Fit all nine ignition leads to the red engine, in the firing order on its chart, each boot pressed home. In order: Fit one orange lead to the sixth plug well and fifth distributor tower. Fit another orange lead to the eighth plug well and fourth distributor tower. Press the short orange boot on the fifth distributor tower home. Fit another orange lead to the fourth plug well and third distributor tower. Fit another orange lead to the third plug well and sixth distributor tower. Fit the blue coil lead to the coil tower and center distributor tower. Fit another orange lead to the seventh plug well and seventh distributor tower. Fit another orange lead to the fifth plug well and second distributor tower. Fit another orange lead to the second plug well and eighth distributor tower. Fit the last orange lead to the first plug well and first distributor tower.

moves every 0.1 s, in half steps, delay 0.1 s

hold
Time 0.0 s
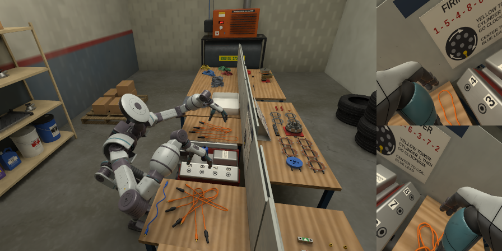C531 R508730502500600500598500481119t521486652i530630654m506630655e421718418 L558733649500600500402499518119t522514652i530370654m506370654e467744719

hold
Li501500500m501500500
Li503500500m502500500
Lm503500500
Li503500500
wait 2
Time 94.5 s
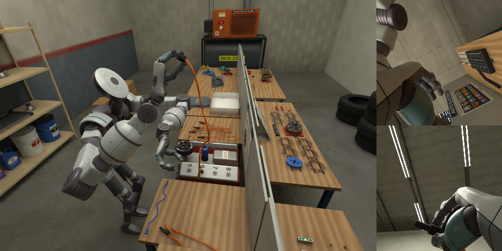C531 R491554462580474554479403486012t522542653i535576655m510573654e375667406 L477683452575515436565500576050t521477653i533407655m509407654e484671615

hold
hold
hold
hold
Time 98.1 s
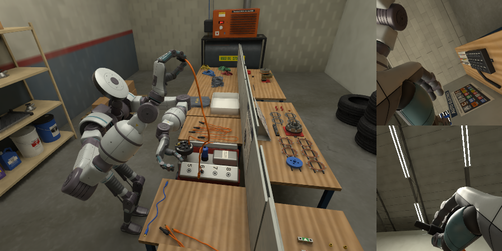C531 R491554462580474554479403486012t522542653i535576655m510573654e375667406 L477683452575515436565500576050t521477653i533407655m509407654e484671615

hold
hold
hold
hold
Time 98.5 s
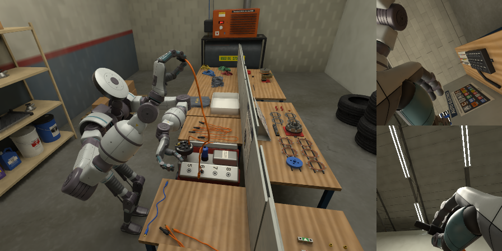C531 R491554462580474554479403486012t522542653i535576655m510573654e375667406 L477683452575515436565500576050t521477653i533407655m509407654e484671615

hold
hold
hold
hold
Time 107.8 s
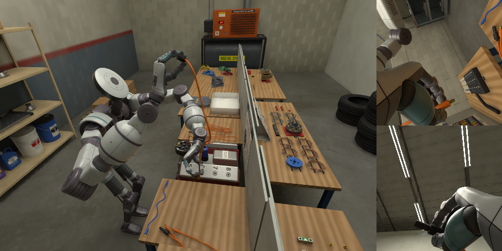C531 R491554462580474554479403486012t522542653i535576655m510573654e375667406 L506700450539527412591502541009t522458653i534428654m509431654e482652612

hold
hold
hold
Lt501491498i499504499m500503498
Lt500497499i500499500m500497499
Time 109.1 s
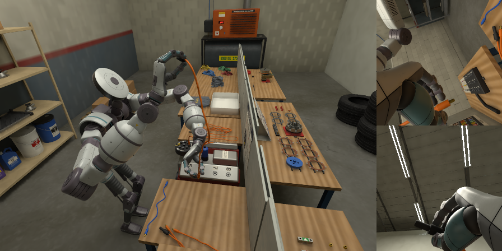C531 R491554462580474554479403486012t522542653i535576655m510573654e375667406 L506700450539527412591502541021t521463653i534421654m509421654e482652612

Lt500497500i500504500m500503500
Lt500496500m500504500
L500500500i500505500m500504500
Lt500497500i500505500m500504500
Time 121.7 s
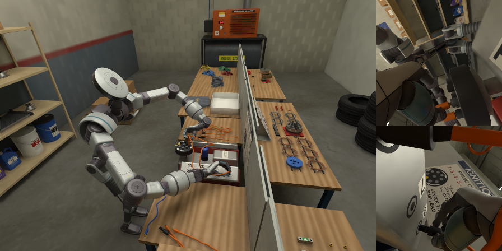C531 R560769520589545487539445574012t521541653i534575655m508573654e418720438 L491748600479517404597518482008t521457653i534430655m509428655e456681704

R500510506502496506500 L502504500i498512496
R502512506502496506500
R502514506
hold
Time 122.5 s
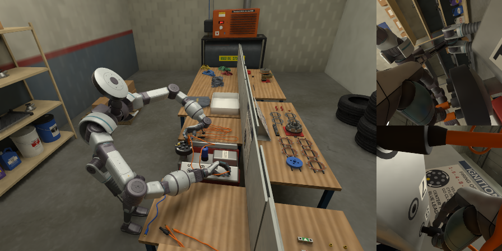C531 R560770520587548489539446574012t521541653i533574655m508573654e418720439 L491748600479517404597518482007t521457653i535430655m509429655e456681704

L504512500t508450473
L504514500i494527487m497525486
L506516500i496528487
L506518500m497526486
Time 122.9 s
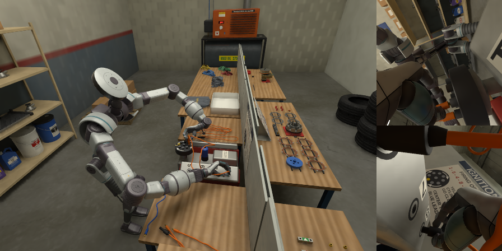C531 R559770521587548490539446574012t521541653i533574655m508573654e418720439 L491748600478517404597518481006t520455653i536430655m510428655e456682703

L508520500
L508522500
L508524500
L508526498
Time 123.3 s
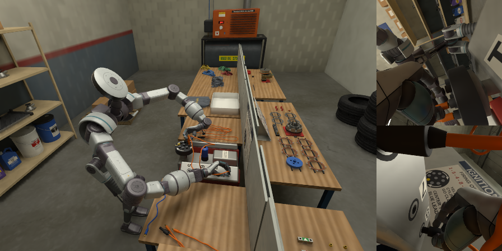C531 R559770521587548490539446574012t521542653i533574655m508573654e418720439 L491749600478516404597518481005t519455653i537430655m508428656e457683703

L508522498
hold
hold
hold
L512522496504498506500
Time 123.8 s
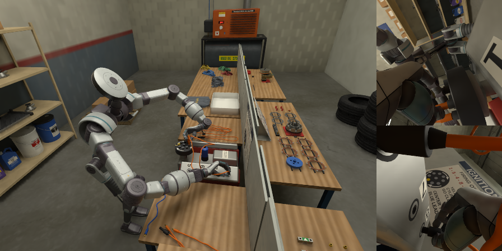C531 R559770521587548490539446575011t521542653i533574655m508573654e418720439 L491750600478516404596518481005t518454652i537430655m508427656e457683703

L516524497504498512500e515508482
L516526501496498508500t510452474m499529484
R506506500 L512526504488496500500
L508524506488496490500
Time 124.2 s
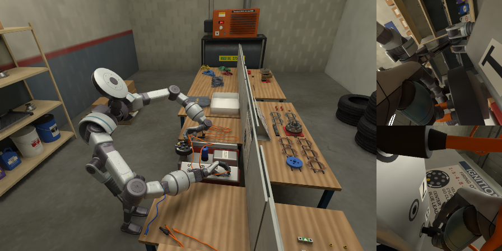C531 R559770521587548490539446575011t521542653i533574655m508573654e418720439 L491750600477513404595524480005t517453652i537430655m508426656e459685701

L502522504495496480500
L500520500505498478500
L498520494513498480500
L500518490518498489500
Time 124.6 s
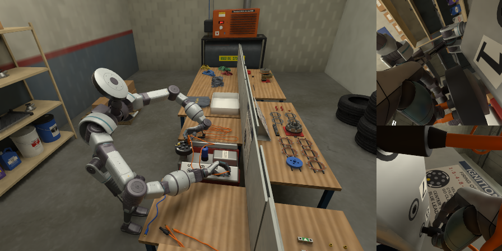C531 R559770521587548490539446575011t522542653i533574655m508573654e418720438 L491750601479513403597513480005t518454652i536430655m508427656e456683704

L504518488520498499500
L508520486516498509500e515492482
L514522488509498516500
L514524492498498514500
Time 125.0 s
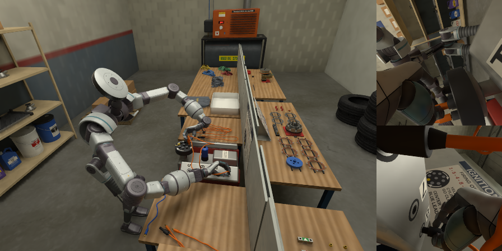C531 R559770521587548490539446575011t522542653i533574654m508573654e418720439 L491750600478523405597518483005t517453652i537430655m507426656e458680702

L512526498488498506500
L508524498490498496500
L506522496496498490500
hold
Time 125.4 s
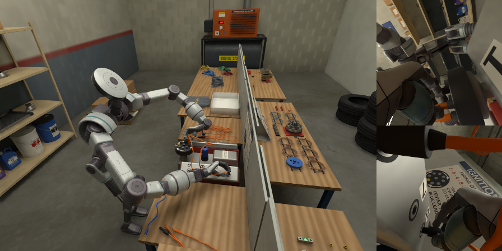C531 R559770521587548490539446575011t522542653i533574654m508573654e418720439 L491750600477516404596521481005t517453652i537430655m507426657e458683702

L506522496
hold
hold
R506510502t503530488i498486495m500486494
R506514504t505539483i497482493m499482491
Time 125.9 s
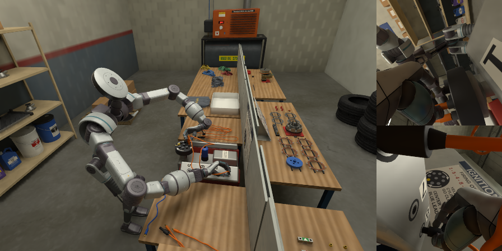C531 R559770521587548490539446575011t522542653i533573654m509573654e418720439 L491750600478517404596519481005t517453652i536430655m507426657e457683702

R506516508t505540482
R506520510i497482493 L506522496500498496500
R508524510
R508526512 L508522494
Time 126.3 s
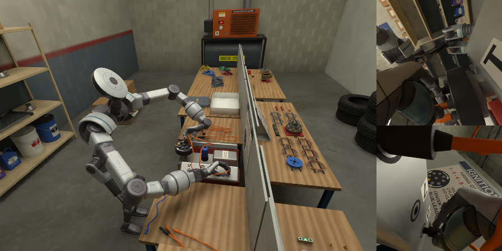C531 R559771521587547489539445574010t521543653i533573654m508573654e418721439 L491750600478517404596519481005t517453652i536430655m508426656e457683702

R508528514
R507532516
R507534518
R507536520
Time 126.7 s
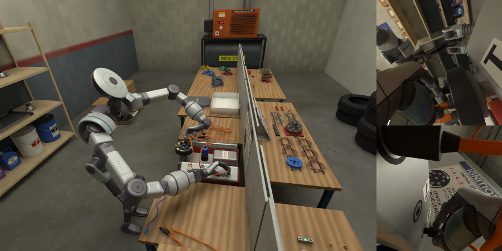C531 R559773522587547489539445574010t520543653i533573654m508573654e419723440 L491750600478517404596519481005t517453652i536430655m508426657e457683702

R508526514
hold
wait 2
R506514510t507548475i497478490m499477488
R506510508t508550474i496477490
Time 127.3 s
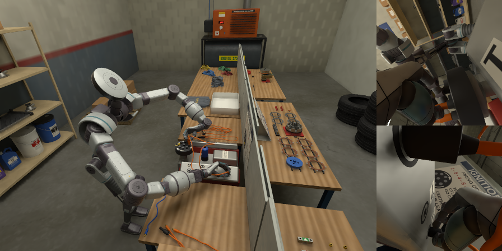C531 R559774523587547489539445574010t521543653i533572654m508572654e419723441 L491750600478517404596519481005t517453652i536430655m508426657e457683702

R506510508t507550473m498476487
Rt506551473i495476490m496475487
R506518510500498502500i498476489
R506518512
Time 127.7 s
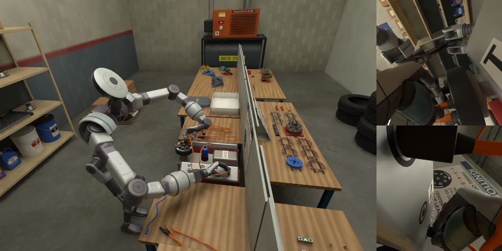C531 R559774523587548489539445574009t521542653i532571654m507571655e419723441 L491750600478517404596519481005t517453652i536430655m508426657e457683702

R508520510
R510524512t508552472i492483492m501475486
hold
hold
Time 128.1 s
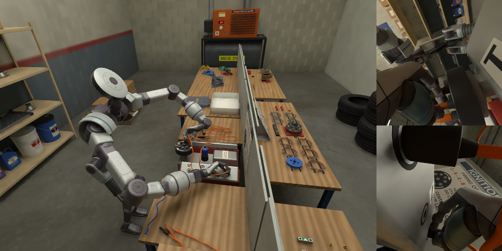C531 R559774523588547490539445574006t520542653i537565652m506571655e419724441 L491750600478517404596519481005t517453652i536430655m508426656e457683702

Rt509552472i494481491
hold
hold
hold
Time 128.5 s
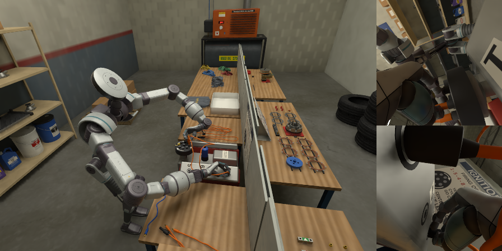C531 R559774523588547490538444574006t521542654i538565652m508571655e419724441 L491750600478517404596519481005t517453652i536430655m508426656e457683702

R506512506t507551474i491484493
R502500502t506547478i491486494m499477487
R502496502t504535486i493491496m500484491
R504496502t501509496i498503499m501498496
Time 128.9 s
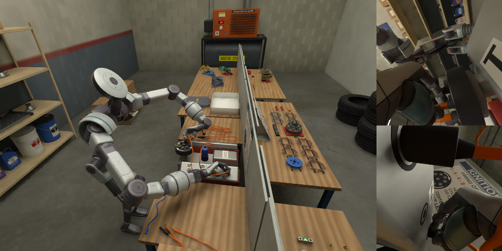C531 R558774523587548490539445574005t521544653i534567653m507572656e418723440 L491750600478517404596519481005t517453652i536430655m508426657e457683702

Rt500491500i501514501m502509498
Rt499489500i501516502m500510499
Rt499488500i500514502m500510500
Ri499504501m500504501
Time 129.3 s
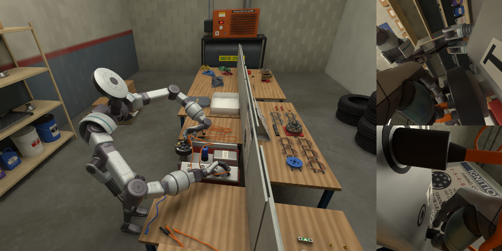C531 R558772523587548490539445574024t521536653i534581654m509581654e419722440 L491750600478516404596519481005t517453652i536430655m508426657e457683702

Rt500499500
R506504496i500499500
R510494490494498502500m500499500
R517486485488494504500t500503500i500497500m500498500 L506522496
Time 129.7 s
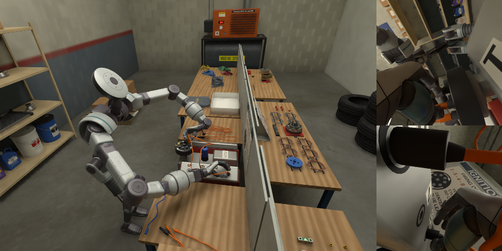C531 R558772523587548490539446575030t521533653i533582655m509583655e419721439 L491750600478516404596519481005t517453652i536430655m508426657e457683702

R514488486490496504500t500505500i500494500m500494500
Rt500505500
Rt500505500i500494500m500494500
Rt500504500i500494500m500494500
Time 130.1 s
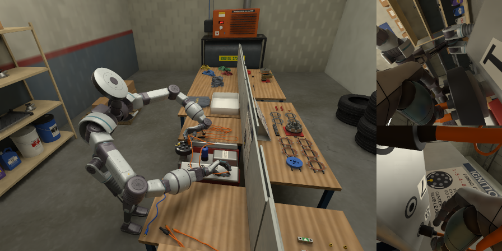C531 R560769521587548489538451578021t521537653i534578655m509578655e420716438 L491750600478516404596519481005t517453652i536430655m508426657e457683702

Rt500504500i500494500m500494500
Rt500504500i500493500m500494500
Rt500505500i500499499m500494499
Rt500501500m500494500
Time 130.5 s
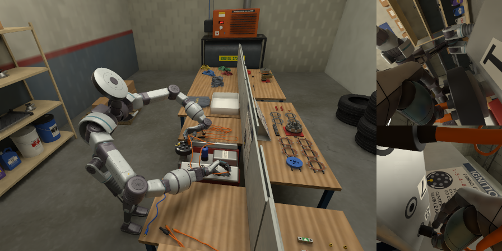C531 R560769521587549489538451578010t521541654i534572656m509570655e420716438 L491750600478516404596519481005t517453652i536430655m508426657e457683702

Rm500495500
Rm500495500
Rm500494499
Rt501509498i499497499m500497498
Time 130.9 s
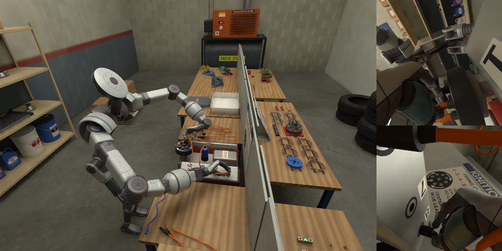C531 R560769521587549489538451578008t521541654i534572654m509565655e420716438 L491750600478516404596519481005t517453652i536430655m508426657e457683702

Rt501511497i499496499m500497498
Rt501512497
Rt501509498i500498500
Rt501508498m499497498
hold
Rt501509498i500497499m499496498
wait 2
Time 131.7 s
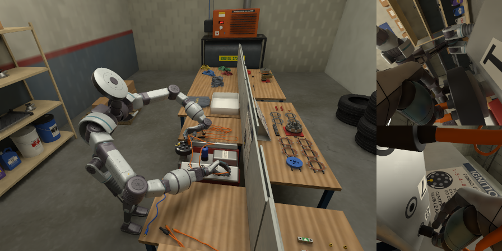C531 R560769521587549489538451578006t521542654i534571655m509566655e420716438 L491750600478516404596519481005t517453652i536430655m508426657e457683702

R506510502
R506514506
R506518508
R506522508
R506524508t502510497i499497499
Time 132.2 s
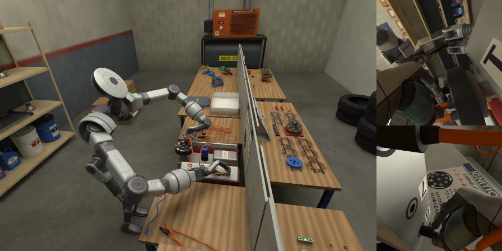C531 R560770521587548489538451578006t520542654i534571654m509565655e420717439 L491750600478517404596519481005t517453652i536430655m508426656e457683702

R506528510t502511497i499496499m500495498
R506530512
R506532514t503513497m500495498
R507536516
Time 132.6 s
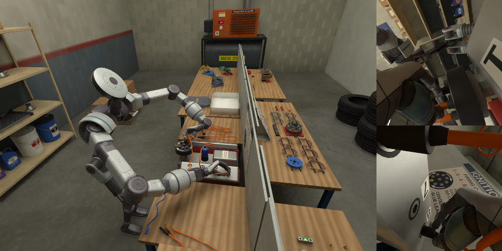C531 R560770522587547488538451578005t519542654i534571655m509565654e421718439 L491750600478517404596519481005t517453652i536430655m508426656e457683702

R507538518t503515496i499495498m499494498
R507542520
R507544520t504517495i499494498m499493497
R507542520t505518495
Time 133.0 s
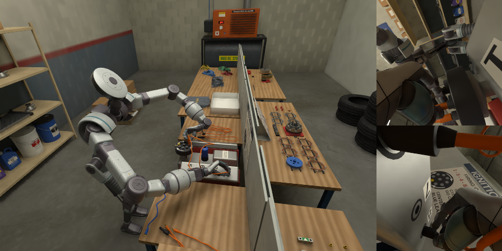C531 R560771522587547487538451578005t518542653i533570654m508564654e421719440 L491750600478517404596518481004t517453652i536430655m508426656e457683702

Ri499494498m500493497
Rt505519494i499493498
Rt506520494m500492497
Rt506521493i499493497
Rt505517495i499495498m500494498
R507540518t505513497i499497499m500496499
R504524512t504509498i500499500m500498500 L506514498
R502508506 L504508500
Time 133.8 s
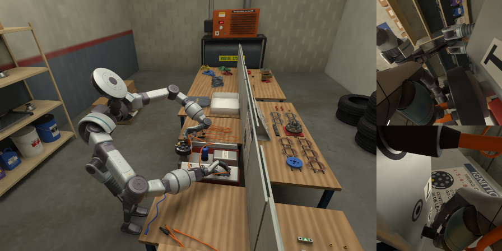C531 R560771522587547487538451578005t518542653i533570654m509564654e421718440 L491750600478517404596518481004t517453652i536430655m508426656e457683702

R502502502t504512497i500497499m500497499 L504500502
R500498500t504513497i499497499m500496498 L504496502
Rt504514497 L504494502
R502502504t503512497m499496498
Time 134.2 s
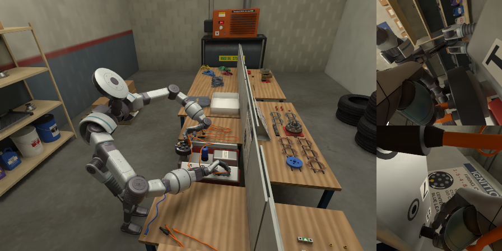C531 R560770522587549489538451579006t519541654i534570654m509565654e420716438 L491750600478517404597519482005t519453652i537430655m508426656e456683704

Rt503509498i500499500m499497499
hold
hold
R500496500t503510497i499498499m500496498 L502502502
R498488494t503511497i499497499m500495498 L502506502
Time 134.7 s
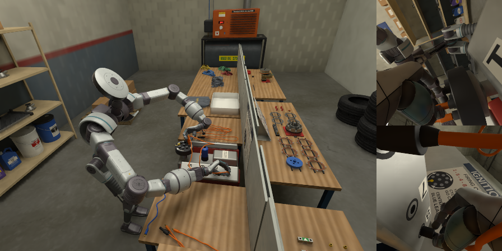C531 R560770522586549489538451578006t519541654i534570655m509565655e420715438 L491750600479517404597518482005t519453652i538430655m508427656e456683704

R498482492t502509498i500498499m500496498
R498480490t500509498
R496476490
R496476488t497509497
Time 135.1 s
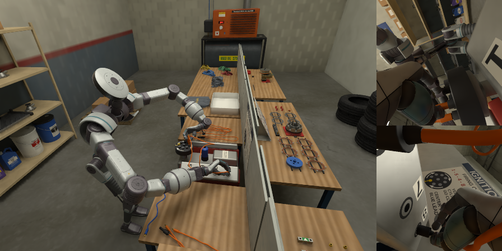C531 R559767520586549489538451578003t526543654i533568653m509564654e419713436 L491750600478517404597518482005t519453652i537430655m508426656e456683704

R496476488t495510497i500499500m500497499
R496474490t494511497m500497499
R496480494t494511497i499498500m499497499
R498488496t493512496m499496498
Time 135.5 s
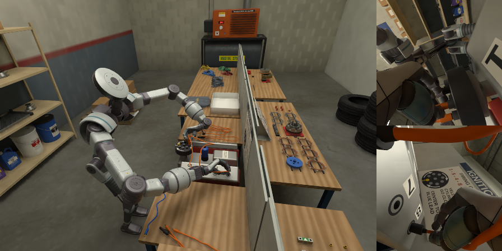C531 R559763518586549489538451578000t529544654i533567653m509562653e419710434 L491750600478517404597518481005t519453652i537430655m508426656e456683704

Rt493513495i499497499m499496498
Rt493514496
Rt493515495i500497499
R500494500502498500500t494516495i499496499m500496499
R502498498502496504500t494517494i499495498m500496498
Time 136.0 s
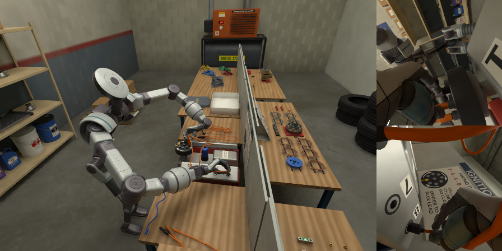C531 R559762518586549489538451578000t530545654i533567654m508560653e418710434 L491750600478517404597518481005t519453652i537430655m508426656e456683704

R504500498502496504500t494518494i499495498m500495498
R504502500502496504500t494519493i499494497m499495497
R504502500504496506500t494520493i499493498
R504504498504496506500t494521493m499494497
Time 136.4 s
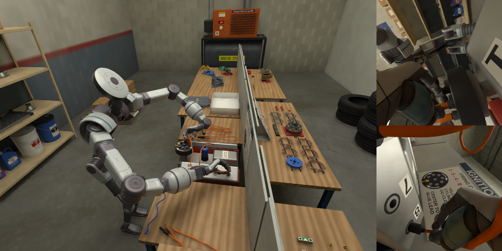C531 R559763517585552492537451579000t529546654i533567654m508559653e419709434 L491750600478517404597518482005t519453652i537430655m508427656e456683704

R506506498504498506500t495521492i499493497
R506508500504498506500t495522492i498493497m500493497
R506510502502496506500t495523491i498492496
R506512502502496504500t495523491i498491497m499493496
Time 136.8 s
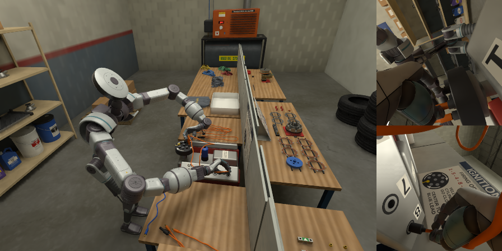C531 R560763517583556495538451578000t529547654i533567654m509558653e419709434 L491750600478517404597518482005t518453652i537430655m508427656e456683703

R508512502504496506500t496524491i499490497
R508514502504496506500t496525490i498490496m498492496
R508516504t496526490i498490496m499492496
R506518506t496527489i498490496m499491495
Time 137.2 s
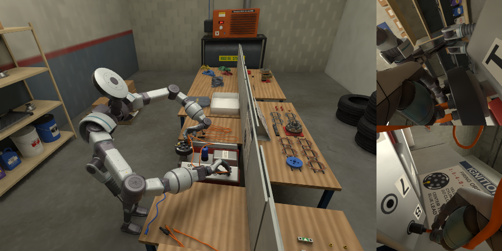C531 R561764517581559498538451578000t528547653i533567654m508558652e419710434 L491750600478517404597518482005t518453652i537430655m508427656e456683703

R508518508t497528488i498489495
R512518508t497529488i498488495
R514518508
R514518508t497530487m497490494
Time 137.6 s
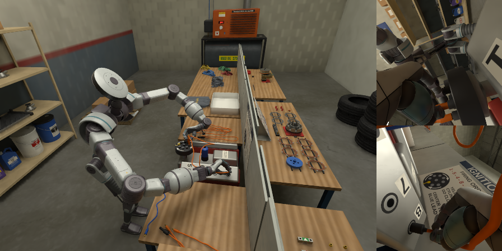C531 R561764517581559498537451578000t528547653i533566654m510558653e420710435 L491750600479517404597518482005t518454652i537431655m508427656e456683703

R512520508t497531487i497487495
R508524508t498532486m497489494
R506526510
R508526512t499533485i498486494m498489494
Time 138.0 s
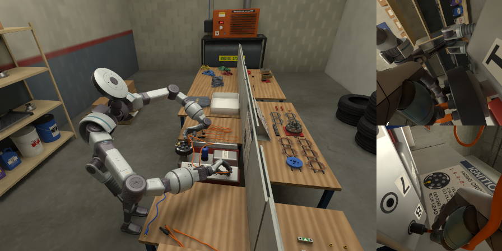C531 R562765517581559498537451578000t527548653i532566654m509557652e420711436 L491750600479517404597518482005t518454652i537431655m508427656e456683703

Rt499534484
R508528510t499535484m497488493
Rt499536483i497486493
Rt499537482i497485493m497488492
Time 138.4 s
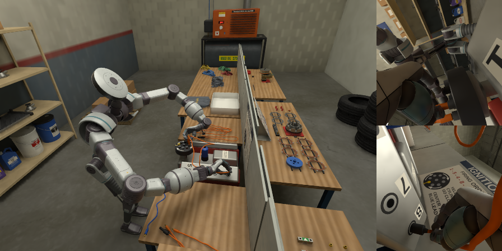C531 R562765518581559498538450578000t527548653i533565654m509557652e420711436 L491750600479517404597518482004t518454652i537431655m508427656e456683703

Rt500537482m498487492
R506518508t500538482i497484493
R500504504t500539481m498486491
R502502502t499535483i496486494m498489492
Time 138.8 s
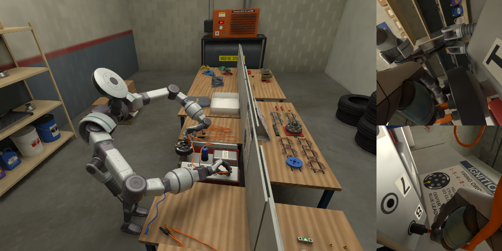C531 R561764517581559498538451578000t528548653i534565653m509557653e420709435 L491750600478517404597518482004t518454652i537431655m508427656e456683703

R504504504t496517492i498498498m500503498
Rt495493499i500513501m501521502
Rt494482500i501519501m501524502
Rt494479501i501521502m501530504
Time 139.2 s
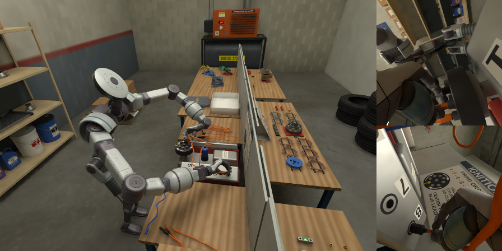C531 R561764518581559499537451579011t525542652i533575654m509571653e420709435 L491750600478517404597518482004t518453652i537431655m508426656e456683704

R504506502t494482501i500513501m500517502
Rt496489500i500503500m500506501
Rm500499500
Rt499498500i500498500
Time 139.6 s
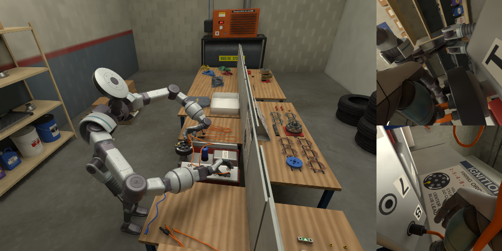C531 R562764518581559499537451578042t519525653i534586654m509587655e420709435 L491750600478517404597518482005t518453652i537430655m508426656e456683704

Rt500501500
Rt501502500
Rt501503500
Rt501504500
Rt501504500
Rt501504500
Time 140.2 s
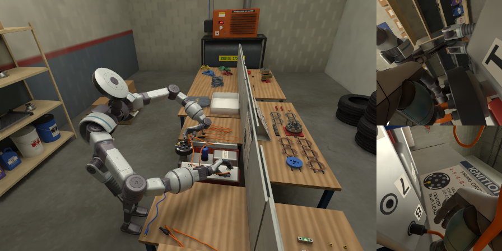C531 R562764518581559499538451578037t520528653i534585655m509586654e420709435 L491750600478517404597518482005t518453652i537430655m508426656e456683704

R502504502t501503500
Rt501503500
hold
hold
